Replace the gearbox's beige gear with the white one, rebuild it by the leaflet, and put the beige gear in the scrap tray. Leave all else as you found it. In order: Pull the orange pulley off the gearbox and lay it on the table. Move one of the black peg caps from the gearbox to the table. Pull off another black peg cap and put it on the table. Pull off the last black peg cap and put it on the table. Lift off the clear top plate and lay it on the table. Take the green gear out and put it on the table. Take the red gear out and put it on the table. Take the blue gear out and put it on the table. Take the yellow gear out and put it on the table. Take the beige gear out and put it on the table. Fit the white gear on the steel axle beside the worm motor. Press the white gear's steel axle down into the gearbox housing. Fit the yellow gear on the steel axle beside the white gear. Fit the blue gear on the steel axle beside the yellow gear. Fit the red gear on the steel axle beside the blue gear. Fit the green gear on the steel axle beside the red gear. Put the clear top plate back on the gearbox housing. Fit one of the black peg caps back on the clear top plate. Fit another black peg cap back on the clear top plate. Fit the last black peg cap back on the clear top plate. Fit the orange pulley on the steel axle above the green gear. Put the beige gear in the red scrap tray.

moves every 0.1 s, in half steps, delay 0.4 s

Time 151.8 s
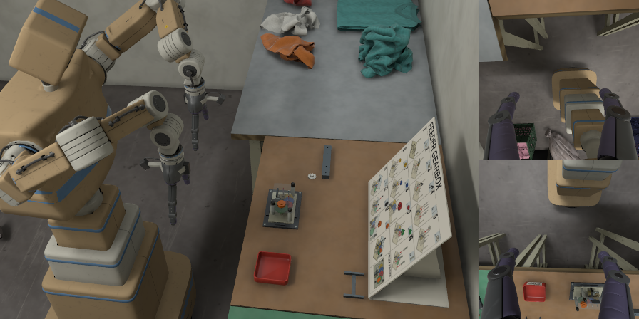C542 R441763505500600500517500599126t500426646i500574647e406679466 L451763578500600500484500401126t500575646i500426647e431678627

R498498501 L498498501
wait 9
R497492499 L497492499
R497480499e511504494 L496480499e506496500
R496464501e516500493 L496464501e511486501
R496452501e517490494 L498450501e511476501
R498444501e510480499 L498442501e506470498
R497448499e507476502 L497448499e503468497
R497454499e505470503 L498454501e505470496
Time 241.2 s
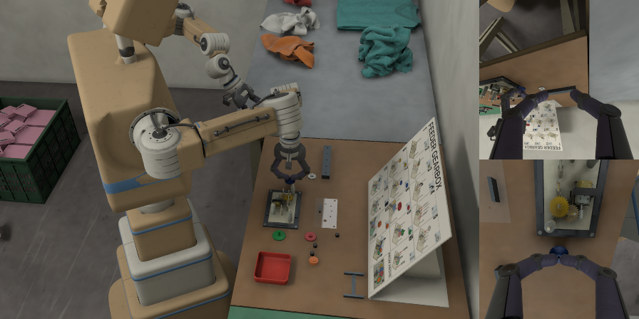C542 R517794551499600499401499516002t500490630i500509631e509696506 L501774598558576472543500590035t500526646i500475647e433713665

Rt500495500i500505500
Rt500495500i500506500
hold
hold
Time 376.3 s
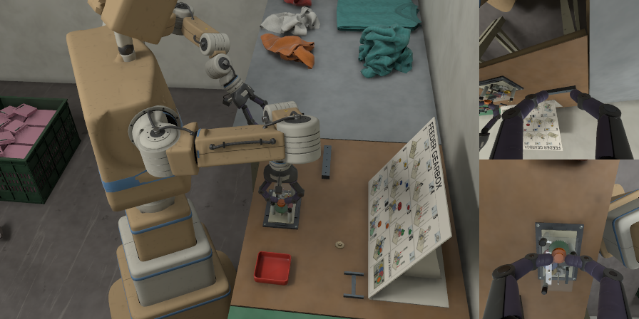C542 R509786520500600500401500516016t500483631i500516631e517690474 L501774597558576472543500590035t500526646i500475647e433713665

hold
Rt500501499
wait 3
R497496497
R497492497
R497488497
hold
hold
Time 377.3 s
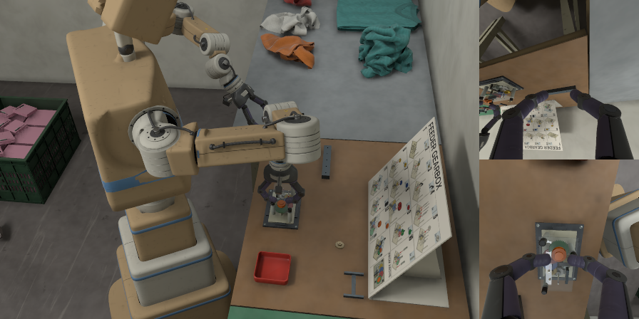C542 R509786520500600500401500516023t500480630i500520631e517690474 L501774597558576472543500590035t500526646i500475647e433713665

Rt500501500i500498499
Rt500504500i500495499
Rt500504500i500495500
Rt500504500i500495500
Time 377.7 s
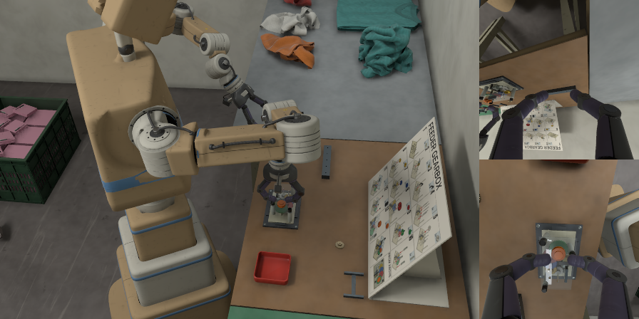C542 R509784519500600500401500516023t500480630i500520631e517689473 L501774597558576472543500590035t500526646i500475647e433713665

Rt500503500i500495500
Rt500503500i500495500
Rt500503500i500495500
Rt500503500i500495500
Rt500504500i500495500
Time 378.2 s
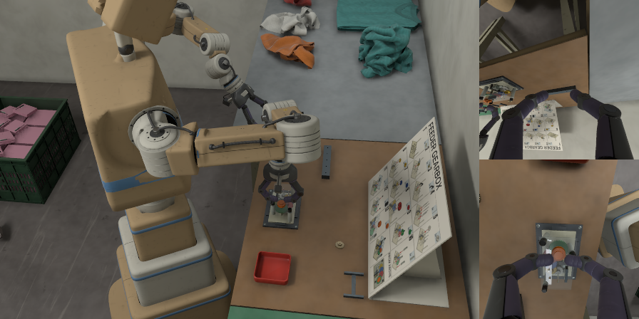C542 R509785519500600500401500516013t500484630i500515631e517689473 L501774597558576472543500590035t500526646i500475647e433713665

Rt500504500i500495500
Rt500504500
R499500498t500504500
R499504498t500500499i500498499
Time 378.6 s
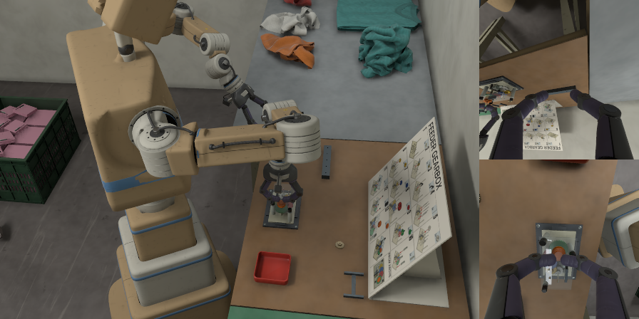C542 R509785519500600500401500516004t500488630i500509631e517689473 L501774597558576472543500590035t500526646i500475647e433713665

R497506499t500501498i500495497
R497508499
R497508499t500502499i500496498
R497508499
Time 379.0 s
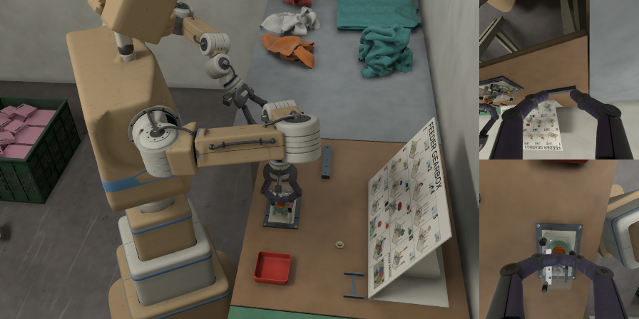C542 R509785519500600500401500516000t500492630i500506631e517689473 L501774597558576472543500590035t500526646i500475647e433713665

R499510498t500504498i500494497
R499512498t500507497i500489494
R499514498t500509495i500486491
R497516497i500486493
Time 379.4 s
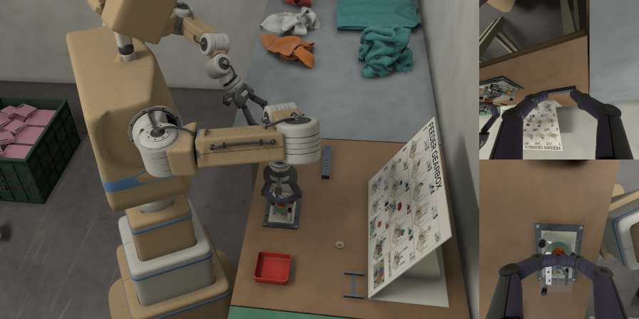C542 R509786519500600500401500516000t500491629i500504630e517690474 L501774597558576472543500590035t500526646i500475647e433713665

R497516497
Rt500508497
hold
hold
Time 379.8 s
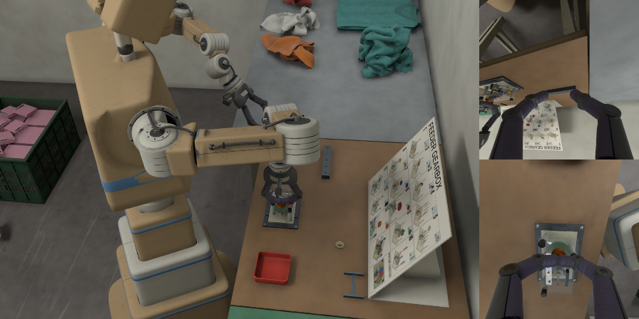C542 R509787520500600500401500516000t500492628i500504628e517691474 L501774597558576472543500590035t500526646i500475647e433713665

hold
hold
R498496494500498500500i500487494
R500478494498492501500t500503499i500494497
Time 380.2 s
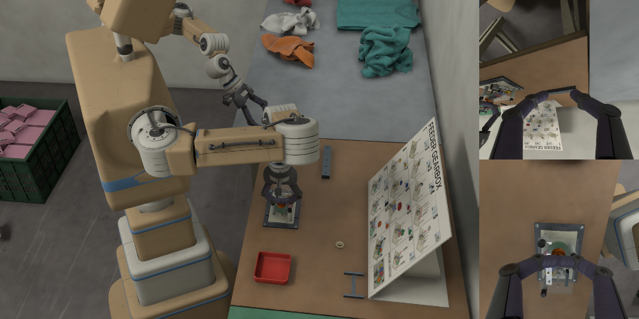C542 R509787520500600500401500516000t500493627i500504628e517691474 L501774597558576472543500590035t500526646i500475647e433713665

R509468489497482499500t500497501i500505501
R520466483497470497500t500495501i500509501
R538482469497450497500t500492501i500512501
R554502459496432495500t500493501i500509501
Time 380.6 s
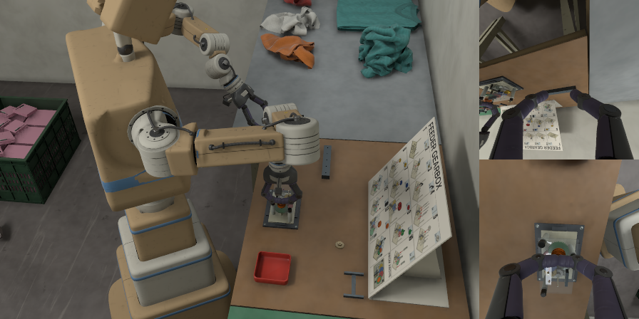C542 R509787519500600500401500515000t500492629i500503629e517691474 L501774597558576472543500590035t500526646i500475647e433713665

R559512455496420493500
R557514456493414492500e499490477
R555514457493412492500e498490480
R555514457493410492500e497494478
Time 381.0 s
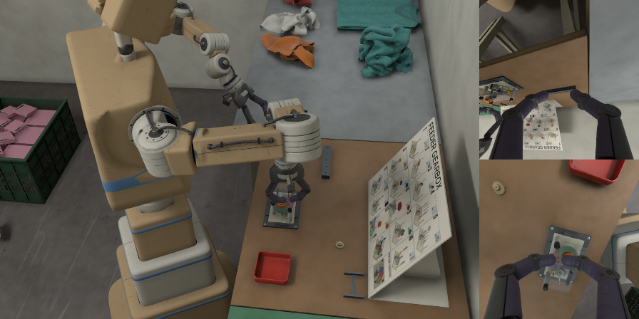C542 R514782516502600498400502494007t500487630i500511630e516686471 L501774597558576472543500590035t500526646i500475647e433713665

R553514457493412492500e497512465
R556514459493412492500e496522457
R558516454493410492500e495524458
R560516453494412494500e493522458 Le502500499
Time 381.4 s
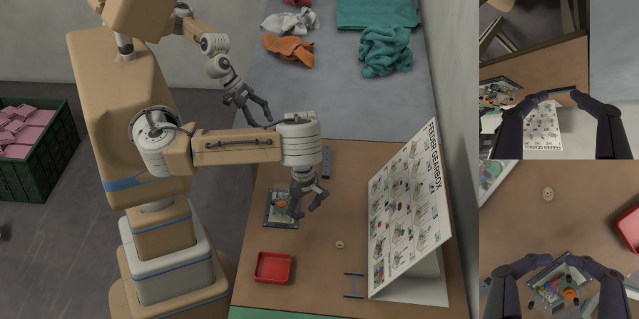C542 R526785507508600497421504439017t500483630i500516630e516685465 L501774597558576472543500590035t500526646i500475647e433712665

R552518460496428493500e491524465
R542524467496444495500e493522479
R525526479496460495500e497522490
R511522490499474496500e499518498
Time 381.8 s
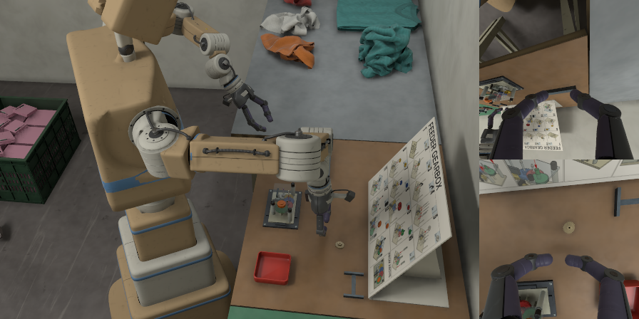C542 R540789497514599500479503402017t500483630i500516630e515688457 L501774597558576472543500590035t500526646i500475647e433713665

R499514498e500516500
hold
hold
hold
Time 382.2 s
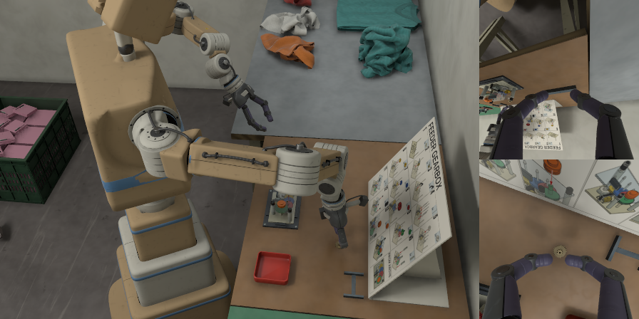C542 R548795491516599503515500401017t500483630i500516630e514692452 L501774597558576472543500590035t500526646i500475647e433712665

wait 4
R499496503
hold
hold
hold
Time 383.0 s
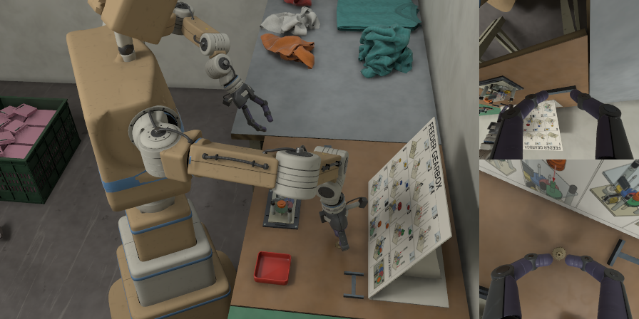C542 R548796491517599503518500402017t500483630i500516630e513694451 L501774597558576472543500590035t500526646i500475647e433712665

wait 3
R495508497
R494518496
R496520495
R497514497
hold
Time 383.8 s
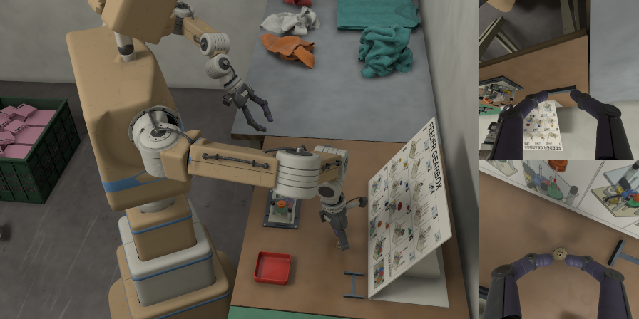C542 R548796491517598503518500402017t500483630i500516630e513694451 L501774597558576472543500590035t500526646i500475647e433712665

hold
hold
Rt500506500i500495500
hold
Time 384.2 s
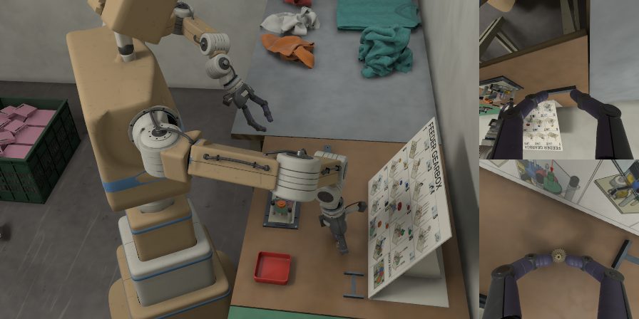C542 R547800491517599503518500402017t500483630i500516630e513696452 L501774597558576472543500590035t500526646i500475647e433712665

Rt500505500i500495500
Rt500503500i500495500
R498498501t500503500i500495500
Rt500503500i500495500
Rt500500498i500497498
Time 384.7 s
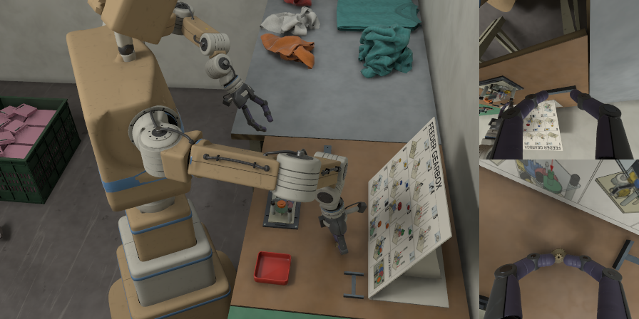C542 R547800491517599503518500402009t500487630i500513631e513696452 L501774597558576472543500590035t500526646i500475647e433712665

Rt500502498i500495497
hold
Rt500504498i500495497
Ri500494497
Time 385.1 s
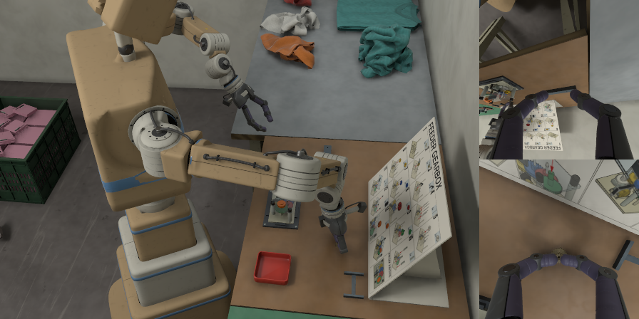C542 R547800491517598503518500402003t500490631i500510631e513696452 L501774597558576472543500590035t500526646i500475647e433712665

Rt500505498i500493497
Rt500506497i500492496
hold
R497496499i500490495
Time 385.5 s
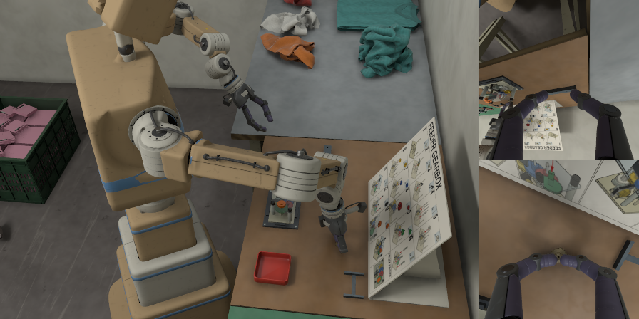C542 R547800491517598503518500402003t500489630i500509630e513696452 L501774597558576472543500590035t500526646i500475647e433712665

R497494499t500507496i500490494
hold
R498482501500504500500t500508495i500488493
R496464499500514500500
R484454495500532500500
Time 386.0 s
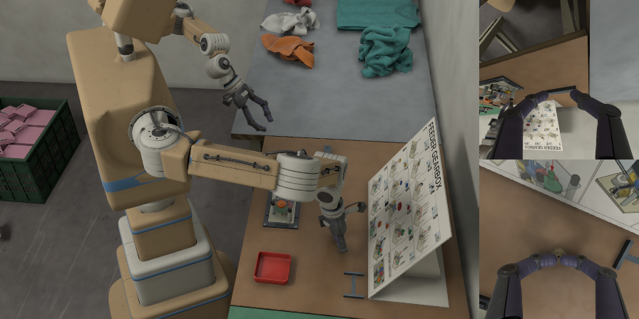C542 R547800491517599503518500402003t500489630i500509631e513696452 L501774597558576472543500590035t500526646i500475647e433712665

R465460488500552500500
R450470481498572501500
R440482478498586501500
R440490478498592501500
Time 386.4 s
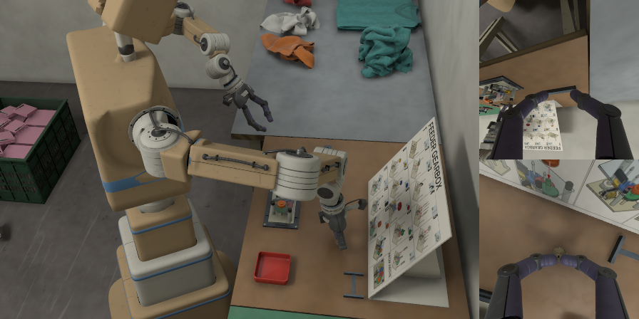C542 R547795491517598502511501401002t500489630i500509631e513694451 L501774597558576472543500590035t500526646i500475647e433712665

R440494478500596500500
R444494478500596500500e504500511
R447492479501598502500e505488515
R450492481499598503500e504490511
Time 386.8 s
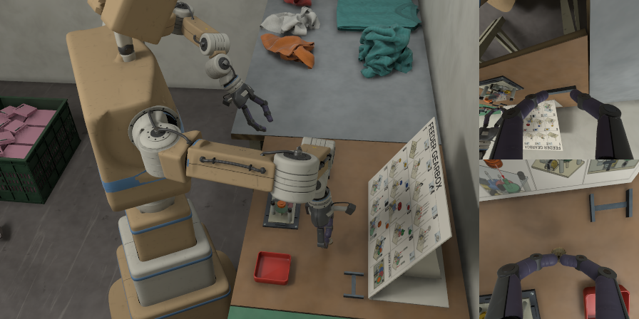C542 R538790487517598495468500405002t500489630i500509631e512692448 L501774597558576472543500590035t500526646i500475647e433712665

R449492479498596501500e501488504 Le500498500
R447492479500596500500e498490494 Le503500501
R446492478500596500500e494496481
R444492476501598502500e490506470
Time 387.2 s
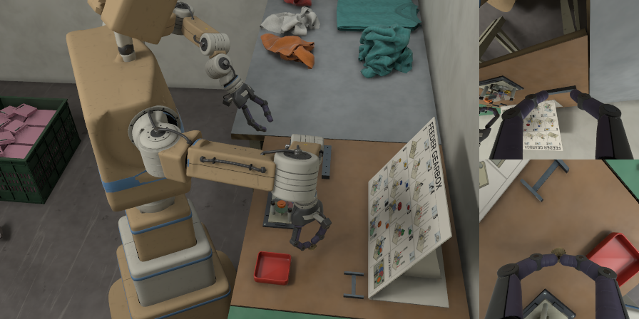C542 R526789482508599485411500454002t500489630i500509631e513692449 L501774597558576472543500590035t500526646i500475647e433712665

R441492475501598502500e485506461
R439494474500592500500
R441500475500580500500
R454508481501562502500
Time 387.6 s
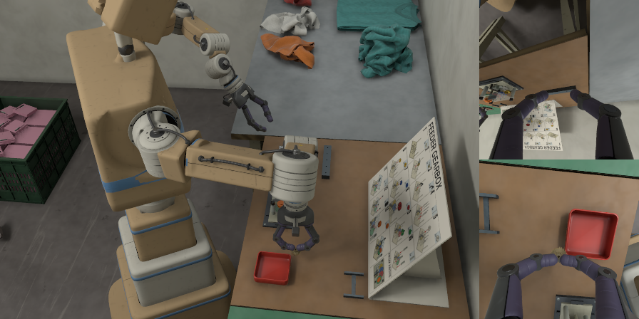C542 R516788478499599483401501511002t500489630i500509631e512690447 L501774597558576472543500590035t500526646i500475647e433712665

R473518490499542503500
R488518496498524501500
R496510499500510500500
hold
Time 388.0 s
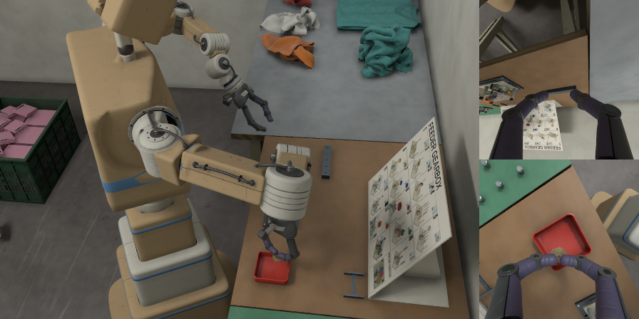C542 R503788473488599488431500572002t500489630i500509631e508692437 L501774597558576472543500590035t500526646i500475647e433712665

hold
hold
hold
hold
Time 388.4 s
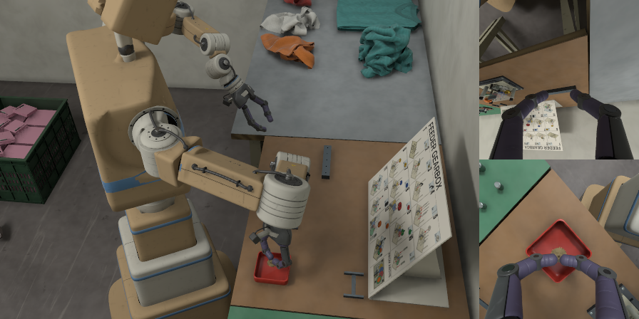C542 R501791472486598490443500582002t500489630i500509631e506695435 L501774597558576472543500590035t500526646i500475647e433712665

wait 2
R499508503
R501518502
R499526503
R498524501
R498520501
R498512501t500506496i500491495
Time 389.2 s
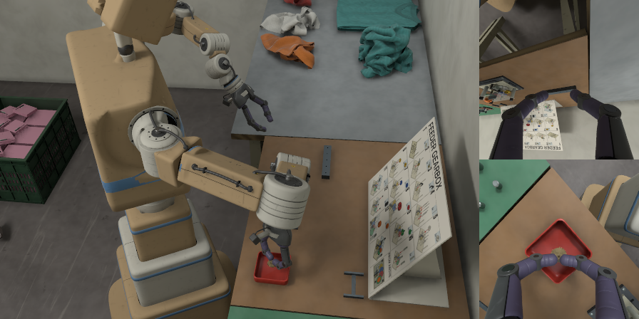C542 R501793472486598490443500582002t500489630i500509631e506695435 L501774597558576472543500590035t500526646i500475647e433712665

Rt500502499i500497499
Rt500499500i500501500
Rt500496500i500503500
R498498501500502500500t500494500i500506500
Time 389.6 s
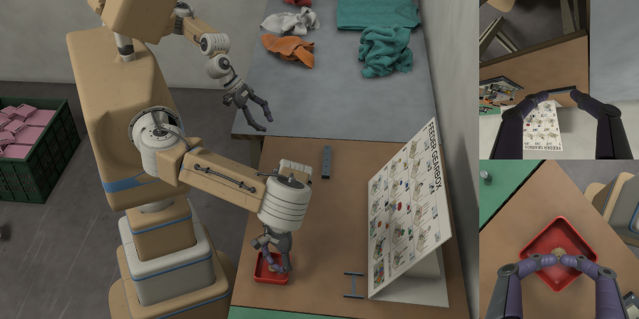C542 R501798473485598490443500582002t500489630i500509631e507698436 L501774597558576472543500590035t500526646i500475647e433712665

Rt500496500
Rt500499500
hold
hold
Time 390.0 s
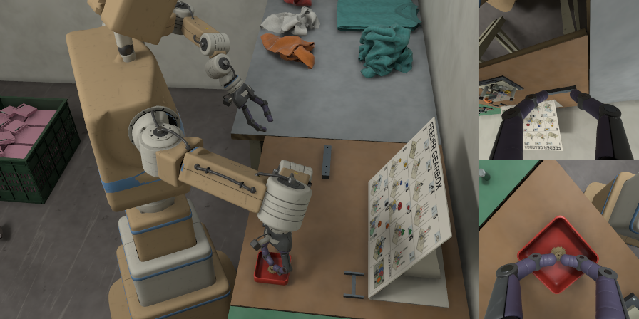C542 R501798473486598490443500582006t500487630i500510631e507699436 L501774597558576472543500590035t500526646i500475647e433712665

hold
R497480499
R497460499500498500500
R496440499498492501500
R488430502495484504500t500495500i500505500e511450515
R474432504490470508500t500489501i500511500e522436541
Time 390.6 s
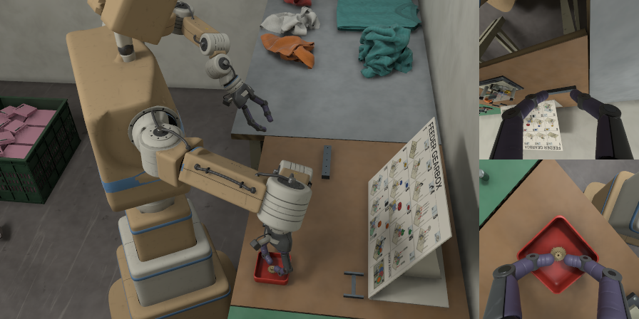C542 R501798473485598490443500582013t500485630i500514631e507699436 L501774597558576472543500590035t500526646i500475647e433712665

R459438505485458511500e530434566
R448450502483452514500t500494500e527448577
R444460502483454514500e525462578
R451478499487464511500
